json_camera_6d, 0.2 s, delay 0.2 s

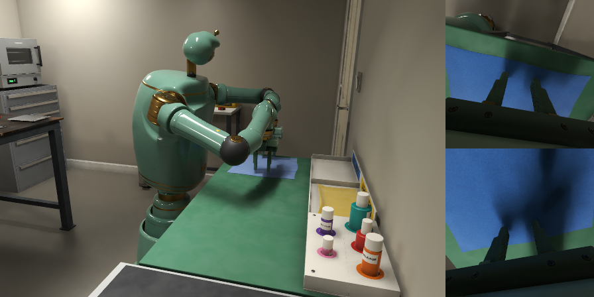R 154 73 1288, -1 96 27, 96 9 -26, 40. L 204 20 1469, -1 96 28, 96 8 -25, 40. Base. Camera 1316, 1 -96 -28
{"right": {"position": [0.154, 0.073, 1.288], "rotation": [0.270, -0.261, 0.927, 0.963, 0.086, -0.256], "gripper": 0.040}, "left": {"position": [0.204, 0.020, 1.469], "rotation": [0.264, -0.267, 0.927, 0.965, 0.081, -0.251], "gripper": 0.040}, "base": [0.000, 0.000, 0.000]}

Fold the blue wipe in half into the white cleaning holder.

{"right": {"position": [0.152, 0.085, 1.291], "rotation": [0.261, -0.262, 0.929, 0.965, 0.083, -0.248], "gripper": 0.040}, "left": {"position": [0.201, 0.033, 1.471], "rotation": [0.256, -0.268, 0.929, 0.967, 0.080, -0.243], "gripper": 0.040}, "base": [0.000, 0.000, 0.000]}
